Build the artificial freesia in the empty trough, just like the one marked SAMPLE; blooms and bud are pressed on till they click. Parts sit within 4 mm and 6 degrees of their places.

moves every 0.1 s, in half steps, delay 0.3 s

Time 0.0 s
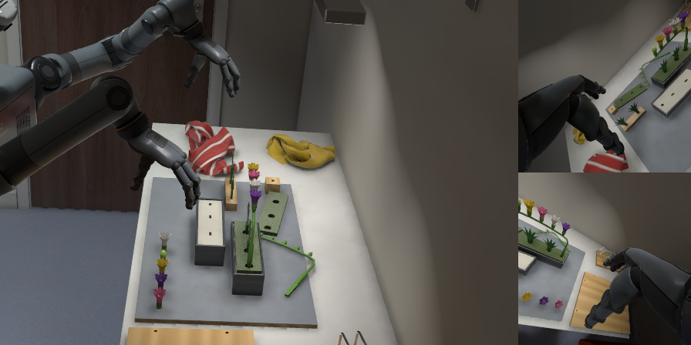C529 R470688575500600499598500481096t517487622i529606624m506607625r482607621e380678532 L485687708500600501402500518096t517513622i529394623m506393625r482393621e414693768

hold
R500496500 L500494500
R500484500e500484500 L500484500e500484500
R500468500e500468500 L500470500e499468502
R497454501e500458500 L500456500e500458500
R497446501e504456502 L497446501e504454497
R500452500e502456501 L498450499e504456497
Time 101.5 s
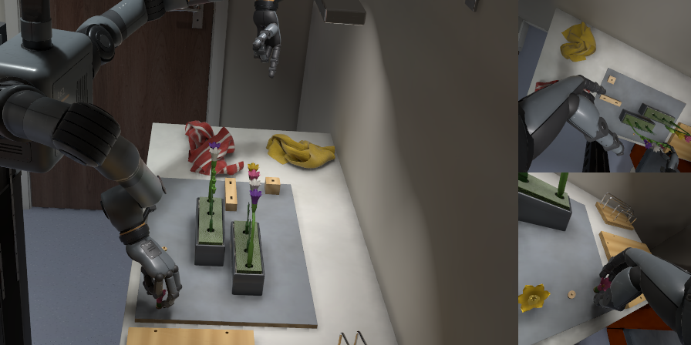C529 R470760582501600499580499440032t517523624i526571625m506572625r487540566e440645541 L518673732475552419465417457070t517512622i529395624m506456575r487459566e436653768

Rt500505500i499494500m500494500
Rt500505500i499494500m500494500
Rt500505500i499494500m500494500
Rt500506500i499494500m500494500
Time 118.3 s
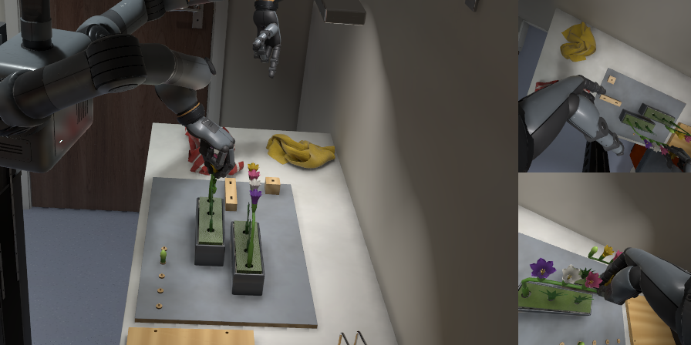C529 R494709638501600502596500471000t517538623i524549624m506558624r486543556e448622568 L518673732475552419465417457070t517512622i529395624m506456575r487459566e436653768

R500506500
R500504500
R500506500
R500500500t500509497m500490496
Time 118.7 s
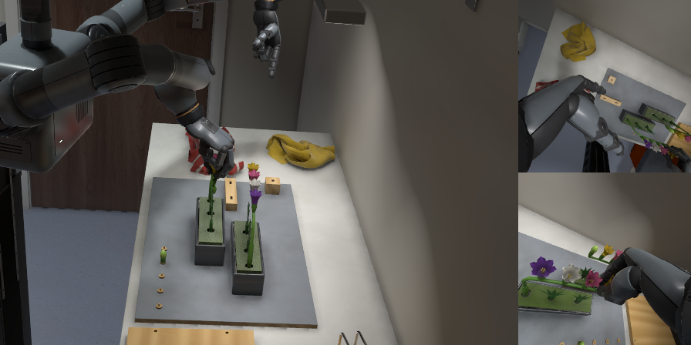C529 R494710638501600501596500471000t517538623i524549624m506558624r486543556e448622568 L518673732475552419465417457070t517512622i529395624m506456575r487459566e436653768

Rt501510496m500490495
hold
hold
Rt500510497
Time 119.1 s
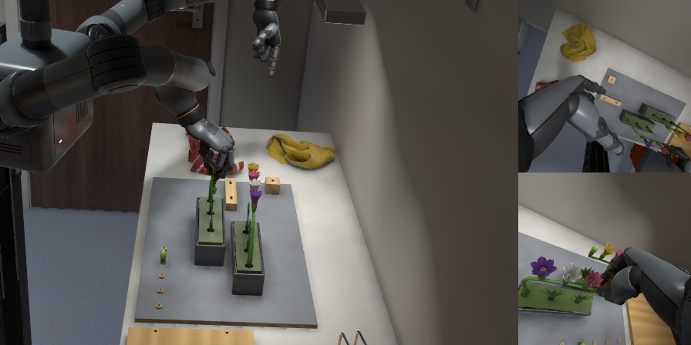C529 R494710638501600501596499471000t517538623i524549623m506557624r486543556e448622568 L518673732475552419465417457070t517512622i529395624m506456575r487459566e436653768

hold
Rt500507498m500491496
R500498500
R500496500
R499496497m500490495
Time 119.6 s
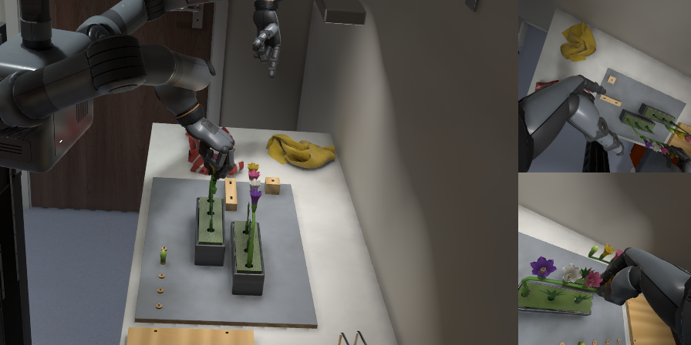C529 R494710638501600501596500471000t517538623i524550624m506557624r486543556e448622568 L518673732475552419465417457070t517512622i529395624m506456575r487459566e436653768

R497498496
R497502496
R498504499
R500504500
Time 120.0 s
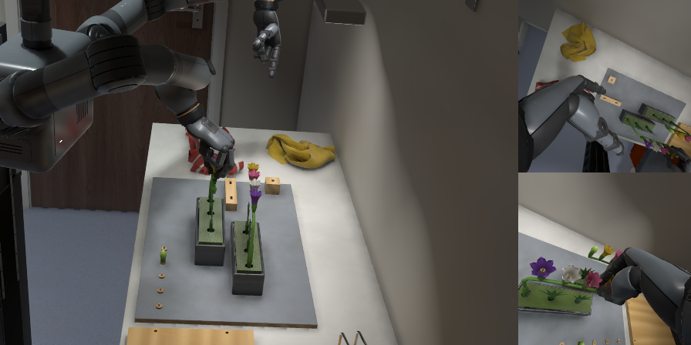C529 R494709638501600502596500471000t517538623i524550624m506558625r486543556e448622568 L518673732475552419465417457070t517512622i529395624m506456575r487459566e436653768

R500504500
R500504500
R500504500
hold
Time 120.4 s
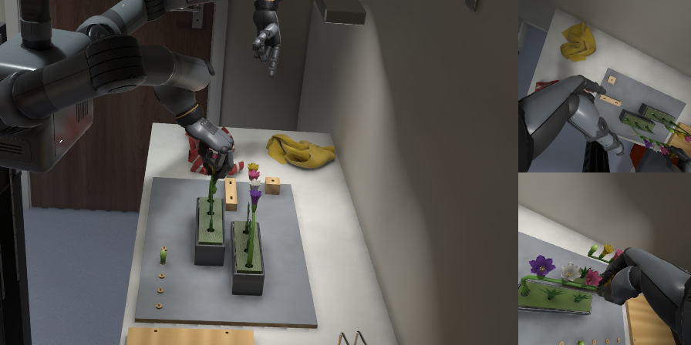C529 R494710638501600502596500471000t517538623i524550624m506557624r486543556e448622568 L518673732475552419465417457070t517512622i529395624m506456575r487459566e436653768

hold
hold
R500502500
R500506500
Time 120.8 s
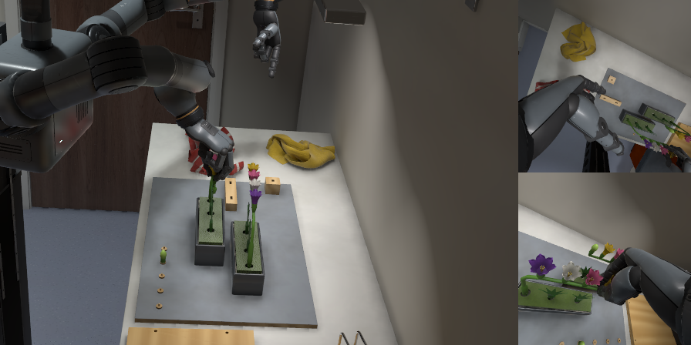C529 R494711638501600502596500471000t517538623i524550624m506557624r486543556e448622568 L518673732475552419465417457070t517512622i529395624m506456575r487459566e436653768

R500510500
R500510500
R498512499
R498514499t501510497
R498514499t501511496i500499500m500490495
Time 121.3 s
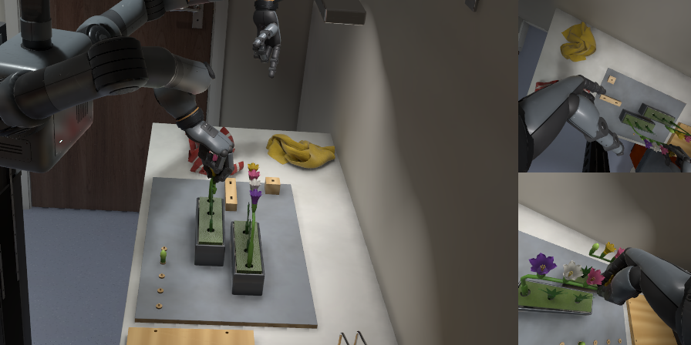C529 R494712638501600501596499471000t517538623i524550624m506557624r486543556e449623568 L518673732475552419465417457070t517512622i529395624m506456575r487459566e436653768

Rt501513495m500489495
hold
hold
R500510500t501509497m500493497
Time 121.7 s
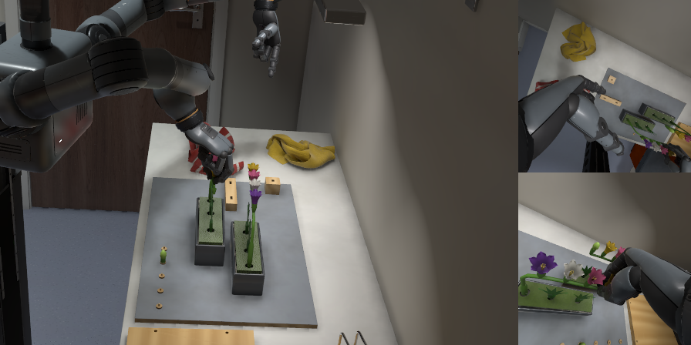C529 R494713638502600501596499471000t517538623i524549624m506557624r486543556e449623568 L518673732475552419465417457070t517512622i529395624m506456575r487459566e436653768

R500508500t500503499m500498499
R498506499t500499500i500501500m500501500
Rt500499500i500502500m500501500
Rt500498500i500503500m500502500
R498504499t500498500i500504501m500502500
Rt500494500i501511501m500506500r500499502
Rt500488500i502521501m500513500r500498506
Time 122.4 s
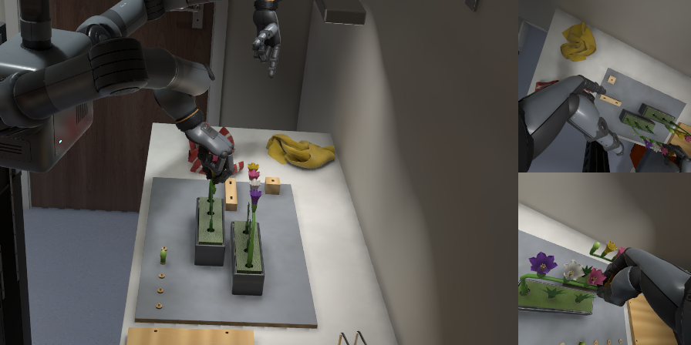C529 R494713638501600501596499471001t517536623i524549623m506558624r486543556e449623568 L518673732475552419465417457070t517512622i529395624m506456575r487459566e436653768

Rt500483501i503527500m500518501r500497507
Rt500488501i502518500m500511501r500498506
Ri501506500m500504500r500500505
R500500500
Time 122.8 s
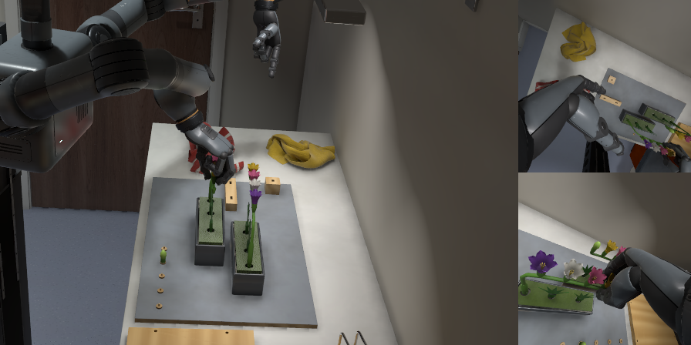C529 R494713638501600501596499471017t517530623i525561624m506566624r487542559e449624568 L518673732475552419465417457070t517512622i529395624m506456575r487459566e436653768

R500496500
R500478500r500500501
R498454499
R497432496
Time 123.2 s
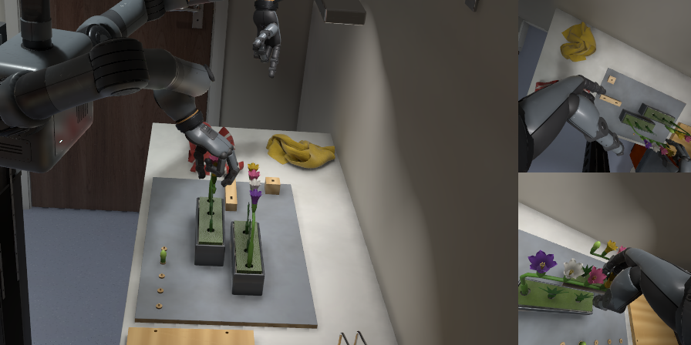C529 R494713638501600501596500471042t517518624i526577624m506576624r487540566e449624568 L518673732475552419465417457070t517512622i529395624m506456575r487459566e436653768

R491426491t500505500i500497501m500497501
R473450477500498500500t500506500i500496501m500496501
R457486462500496500500i500495500m500495500
R443522453499492502500i500498499m500498499
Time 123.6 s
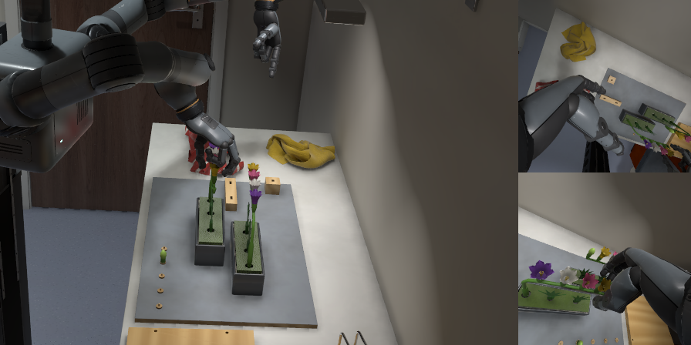C529 R494704637501600502596499471042t517517624i526576624m506576624r487540567e446620566 L518673732475552419465417457070t517512622i529395624m506456575r487459566e436653768

R435546451499488502500t501507499i500496499m500496499r500500499e469504455
R425550459497484501500t500503499i500498500m500498500r500500499e469504459
R423550471498482499500t501508498i500496500m500496499r500500498e478508468
R442568486498480499500t500499500i500501500m500500501r500500501e503518486
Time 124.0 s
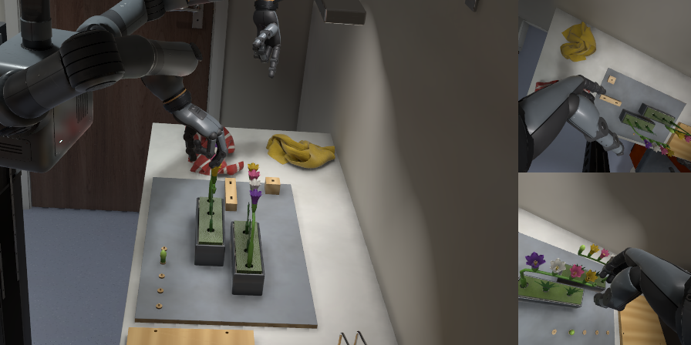C529 R485700631501600502597500474032t517523624i526572625m506571624r487540567e438618557 L518673732475552419465417457070t517512622i529395624m506456575r487459566e436653768

R465586493497480501500t500496501i500501501e531530505
R483598498497482501500i500501500e548542516
R491602500499484502500m500501500e552550520
R494602499500484500500e552558522
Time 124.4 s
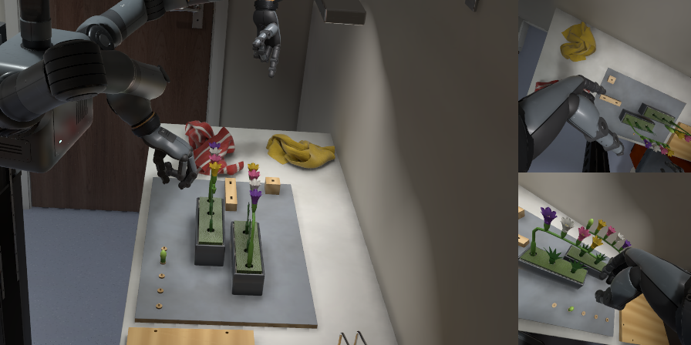C529 R470713624502600501599499487023t517529622i525569624m506568624r487540565e435620550 L518673732475552419465417457070t517512622i529395624m506456575r487459566e436653768

R494598499498486499500
R496588500498490499500
R498576499
R500560500501498498500
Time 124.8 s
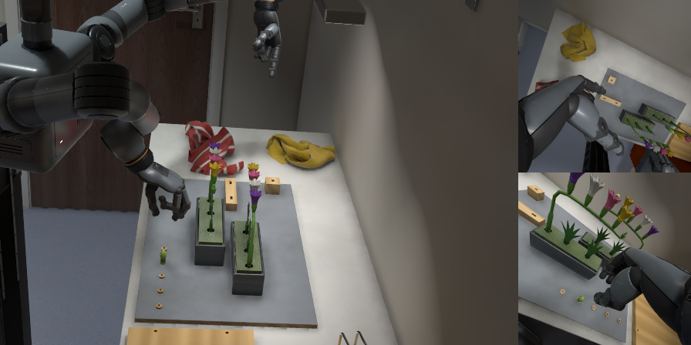C529 R468734624501600499600499500029t517524624i526569624m506570625r487540567e445631554 L519674732475552419465417457070t517512622i529395624m506456575r487459566e436653768

R500542500
R500520500
hold
hold
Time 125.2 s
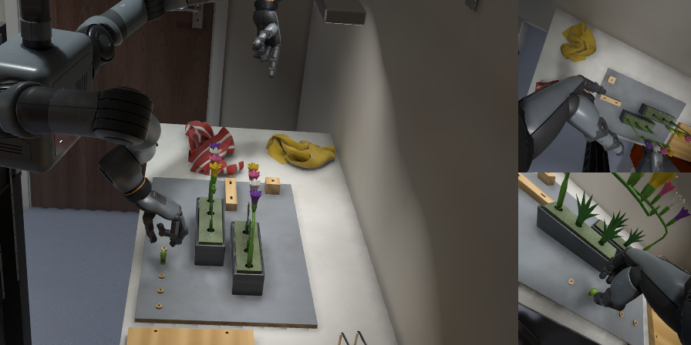C529 R467751624501600499600499505029t517524624i526570624m506570625r487540567e453644558 L518673732475552419465417457070t517512622i529395624m506456575r487459566e436653768

hold
R501512498
R501528498t500504500i500499501m500497500
R498536499t500506500i500496501m500494500
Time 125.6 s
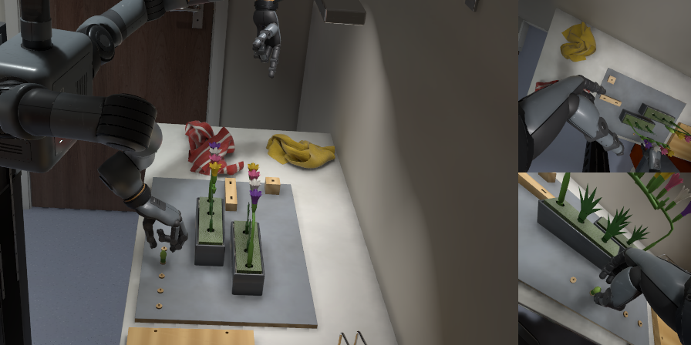C529 R467754624502600499600498505029t517524624i526570624m506570625r487540567e454646559 L518673732475552419465417457070t517512622i529395624m506456575r487459566e436653768

R500536500i500495500
R500530500t500505500i499493500m500494500
R500522500t500505500i499493500m500494500
R500512500i499494500m500494500
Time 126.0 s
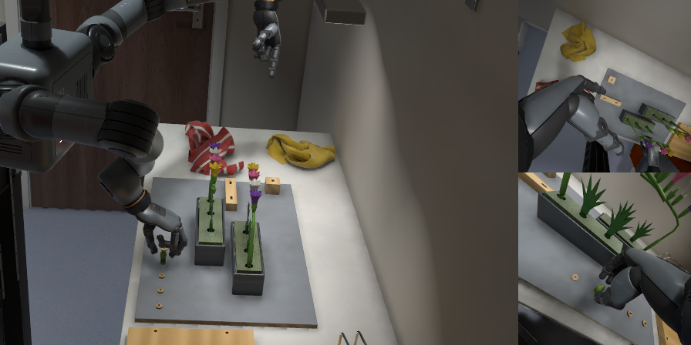C529 R467759623502600499600499505024t517527624i525568625m506567625r487540567e455650560 L518673732475552419465417457070t517512622i529395624m506456575r487459566e436653768

Rt500505500i499493500m500494500
Rt500505500i499493500m500494500
Rt500505499i499493499m500494499
Ri500496498m500498498
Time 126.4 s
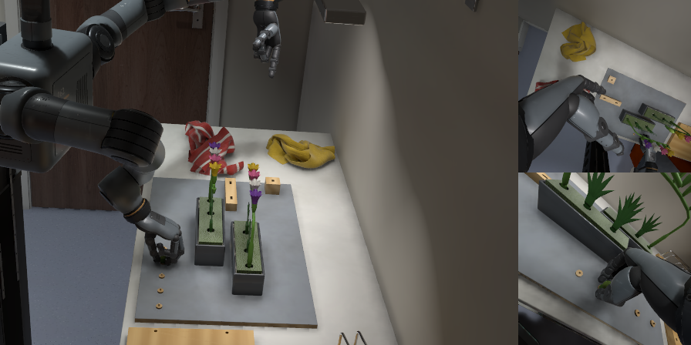C529 R468764624502600499600498505010t517533624i525560625m506560625r487540567e457654561 L518673732475552419465417457070t517512622i529395624m506456575r487459566e436653768

Rt501510496i500495497m500496497r500500498
R498496499t501515494i500494497m500494496r500500497
R498480499t501512496i500495498m500495497r500500497
R500460500t501510497r500500497
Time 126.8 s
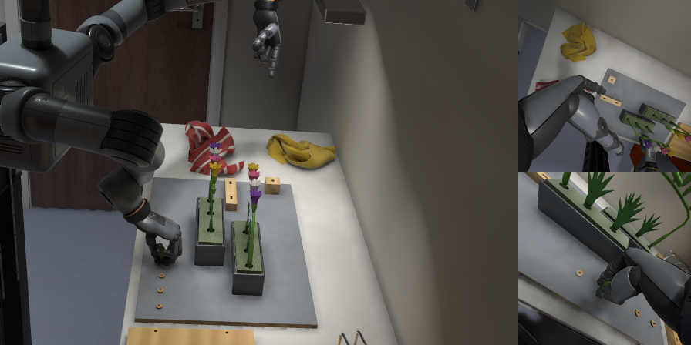C529 R468764624502600499600498505004t517535624i524554625m506555625r487540567e457654561 L518673732475552419465417457070t517512622i529395624m506456575r487459566e436653768

R502434501m500495498r500500497
R503412499r500500497
R505398498t501511497i500494498m500494498r500500497
R511392497t501512496m500493497r500500497
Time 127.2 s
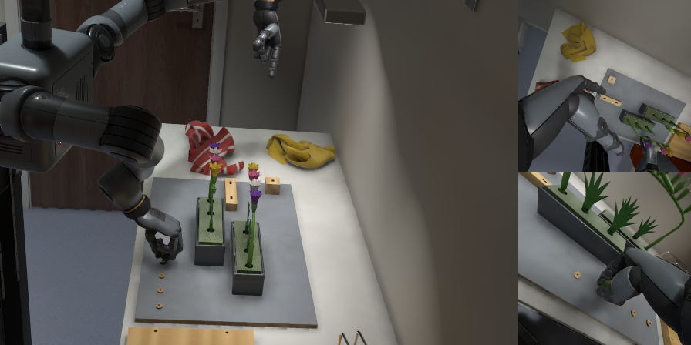C529 R468759623502600499600498505002t517537623i524554624m506556624r487540563e456651560 L518673732475552419465417457070t517512622i529395624m506456575r487459566e436653768

R519392494502500501500t501514495i499493497
R530396491i499492497m500492496r500501498
R550408485
R569422484502500501500t502514495r500501499
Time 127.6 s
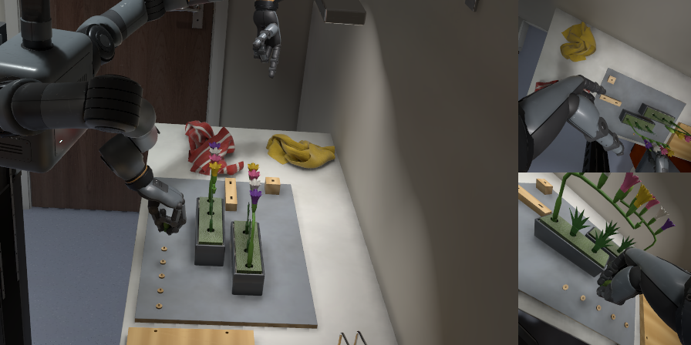C529 R469738623502600499600498505002t517537623i524554624m506556625r487540559e447634554 L518673732475552419465417457070t517512622i529395624m506456575r487459566e436653768

R581432495e471478492
R581436513502500501500r500501499e494482511
R567444537e517484529
R546458551e528488537
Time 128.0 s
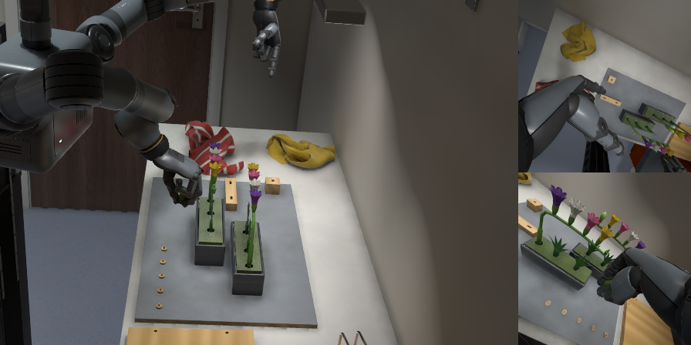C529 R478718621501600500600499505001t517538623i524554624m506556624r487541557e433623547 L518673732475552419465417457070t517512622i529395624m506456575r487459566e436653768

R524492541e530496534
R511520522e525506522
R504522505e515506510
hold
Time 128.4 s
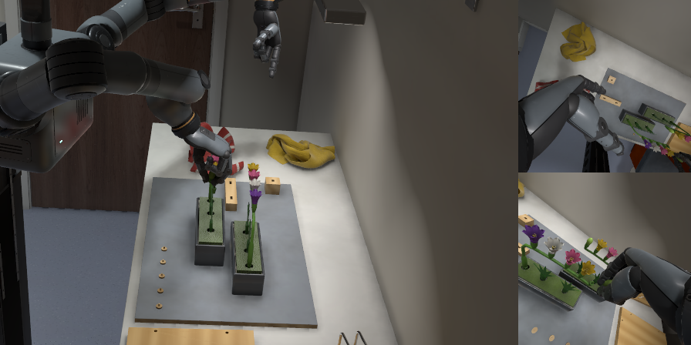C529 R493706627500600501600500505001t517538623i524554624m506556624r486542557e435619552 L518673732475552419465417457070t517512622i529395624m506456575r487459566e436653768

hold
hold
R499500502
R496504503
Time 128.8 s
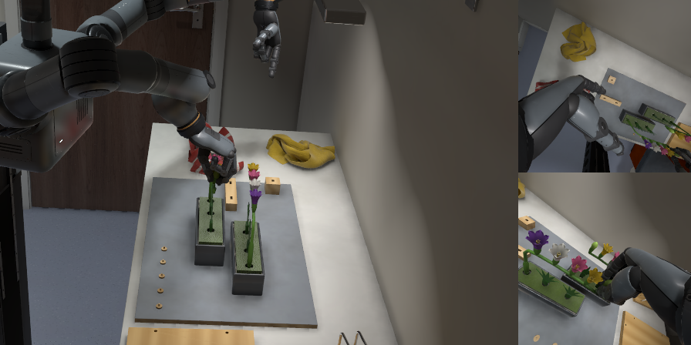C529 R494709630501600501600499505001t517538623i524554624m506556624r486542557e439620555 L518673732475552419465417457070t517512622i529395624m506456575r487459566e436653768

R495508502
R497510501
R498508499
R500506500
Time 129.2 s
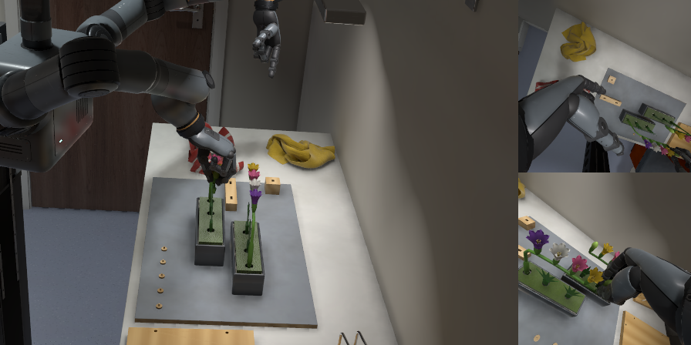C529 R494710630501600501600499505001t517538623i524554624m506556624r486542557e439620555 L518673732475552419465417457070t517512622i529395624m506456575r487459566e436653768

R500504500
R500504500
R500504500
hold
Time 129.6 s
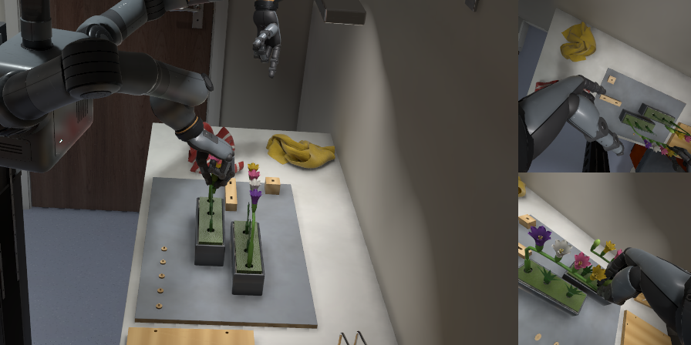C529 R494711630501600501600499505001t517538623i524554624m506556624r486542557e440620556 L518673732475552419465417457070t517512622i529395624m506456575r487459566e436653768

hold
hold
R498502499
R498506499
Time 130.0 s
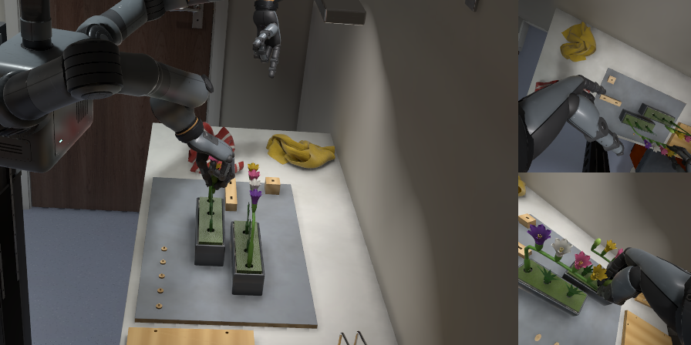C529 R494712630501600501600499505001t517538623i524554624m506556624r486542557e440621556 L518673732475552419465417457070t517512622i529395624m506456575r487459566e436653768

R500510500
R500510500
R500512500
R499514502
R499514502
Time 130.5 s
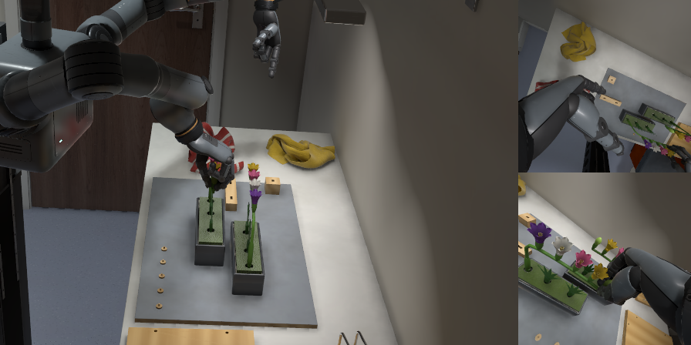C529 R494713630501600501600499505001t517538623i524553624m506556624r486542557e441621556 L518673732475552419465417457070t517512622i529395624m506456575r487459566e436653768

hold
hold
R497508501m500493497
R497506501t501508497i500499499m500497498r500500502
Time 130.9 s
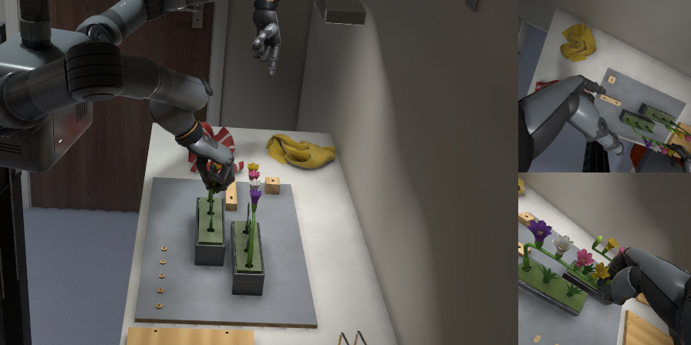C529 R494714630502600501600498505000t517537623i524552624m506555624r486542557e441622556 L518673732475552419465417457070t517512622i529395624m506456575r487459566e436653768

Rt500497499i501509500m500506500r500499505
R499506502t500488501i501514501m500513501r500500507
Rt500486501i501516501m500513501r500498507
Rr500499505
Rt500495500i500504500m500503500r500499503
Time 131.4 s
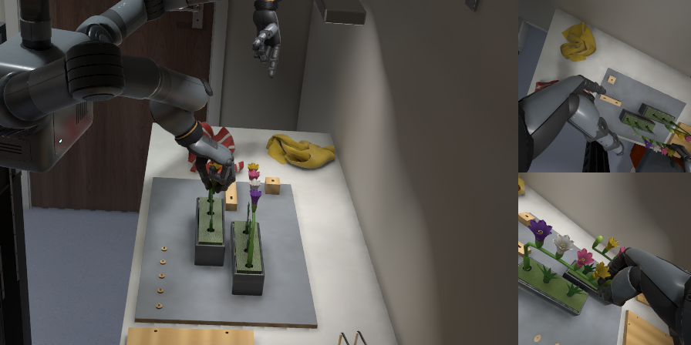C529 R494715630501600501600499505006t517536622i524557624m506559624r487542560e441622556 L518673732475552419465417457070t517512622i529395624m506456575r487459566e436653768

R498494499t500499500
R498476499
R497454496
R488442476
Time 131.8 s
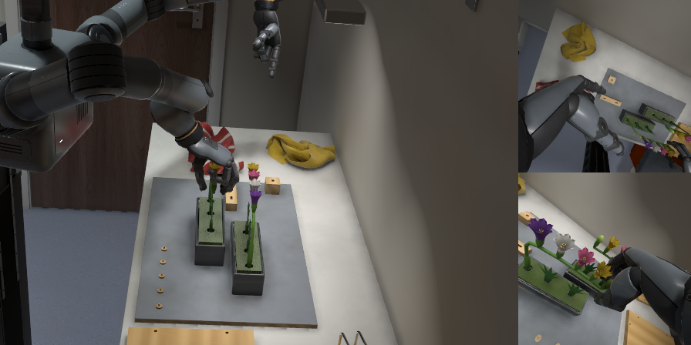C529 R494715630501600501600499505030t517524623i526570625m506570625r487540566e441622557 L518673732475552419465417457070t517512622i529395624m506456575r487459566e436653768

R474442450t500497500i500503500m500503500
R461452428t500492500i501508500m500508500e412494430
R455462414t500487500i501513500m500513500e397508420
R455470414t500483500i502516500m500516500e396522426
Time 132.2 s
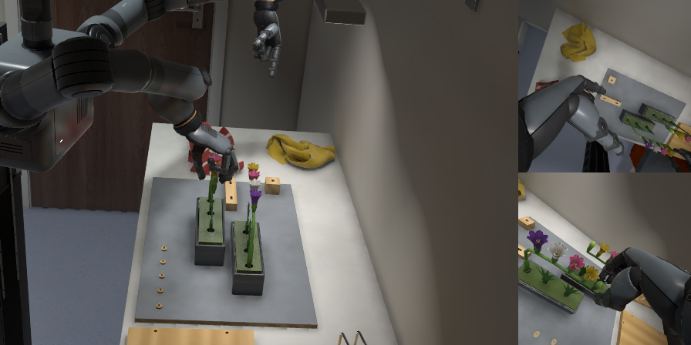C529 R492705627501600501600499505030t517524624i526570625m506570625r487540567e436619553 L519674733475552419465416457070t517512622i529395624m506456575r487459566e436653768

R461476423t500482500i502517500m500517500
R470482444t500482500i502517500m500517500
R477488461t500483499i501514500m500517500
R488494480t500488498i501509499m500513500
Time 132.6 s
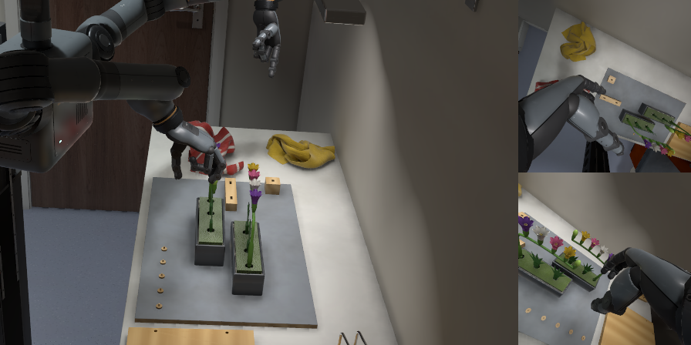C529 R482698609501600502600499505061t517508624i527586625m506586625r487540567e415621537 L518673732475552419465417457070t517512622i529395624m506456575r487459566e436653768

Ri501506498
Ri500504499
hold
hold
